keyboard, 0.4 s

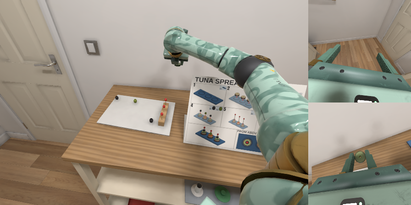R 124 288 714, 22 70 68, 95 0 -31, 32. L -589 217 -265, -81 43 40, 49 12 86, 110. Base. Head -38 38. Camera 540, 0 61 79, 100 0 0

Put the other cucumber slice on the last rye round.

R> x5 B -43 -51 -0.2
